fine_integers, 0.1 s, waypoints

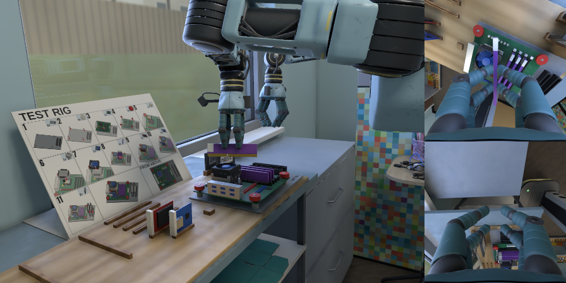R 498 -296 136, 0 13 -99, -100 2 0, 17, tips 19 -17 131, 19 16 132, -19 17 131, -19 -17 131. L 454 39 139, -8 19 -98, 37 -91 -21, 0, tips 19 8 130, 19 -8 131, -19 -8 131, -19 8 131. Base. Camera -5 783 342, 56 -80 -22, -82 -56 -5
49825,-29618,13586,-21267,21789,1464,1714,1850,-1698,13064,1857,1637,13160,-1857,1716,13124,-1857,-1704,13125,45447,3909,13883,-28837,-5595,564,0,1880,778,13000,1857,-793,13058,-1857,-794,13050,-1857,788,13056,0,0,0

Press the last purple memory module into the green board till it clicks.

49858,-29550,13565,-21262,21777,1450,1687,1840,-1641,13146,1857,1600,13094,-1857,1851,13146,-1857,-1695,13130,43786,-475,13499,-28919,-2444,336,6,1877,-1574,11526,1857,2614,10540,-1857,2623,10506,-1857,-2513,10658,9,-30,3
